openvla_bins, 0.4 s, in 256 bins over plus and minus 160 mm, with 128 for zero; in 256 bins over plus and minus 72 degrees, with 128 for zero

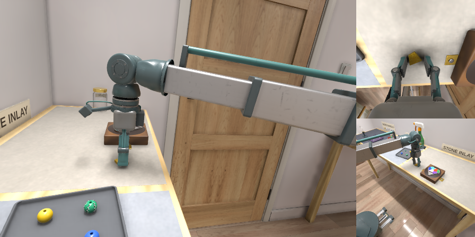R -147 100 513, -12 95 28, -22 -30 93, 42. Base. Camera 1227, 12 -95 -28

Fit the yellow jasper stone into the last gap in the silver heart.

128 128 128 128 128 128 72 128 128 128
